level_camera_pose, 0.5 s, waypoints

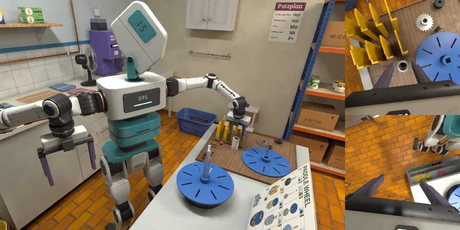R -335 508 555, 0 100 0, 80 0 59, 128. L 427 668 1095, 16 97 21, 79 0 -61, 62. Base. Camera 768, 1 44 90, 100 -3 0
R416627389500600500580500559128 L607667524516597521579500439062 B500500500

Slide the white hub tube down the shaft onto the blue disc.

L607671524516597521579500439026
